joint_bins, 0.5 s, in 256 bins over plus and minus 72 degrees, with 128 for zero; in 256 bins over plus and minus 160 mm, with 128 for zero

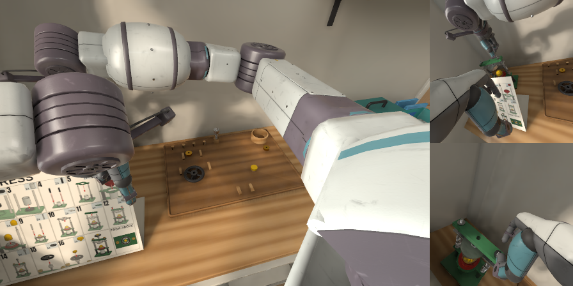R joints 109 49 -77 107 51 -85 79, 802 -197 301, 7 9 -99, 94 -35 4, 17, tips 24 32 133, 26 84 135, 9 54 93. L joints 134 15 -98 130 67 -92 116, 500 -133 296, 0 0 -100, -100 1 0, 46, tips 21 -12 153, 21 -103 155, 8 -54 93. Torso joints 453. Base. Head -52 42. Camera 181 -66 637, 46 -59 -66, -79 -62 0

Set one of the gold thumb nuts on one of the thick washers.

129 128 129 128 130 126 127 39 128 127 130 128 130 131 128 128 130 128 128 128 128 128 128 128 98 128 128 128 128 128 128 128 128 128 128 128 128 128 128 128
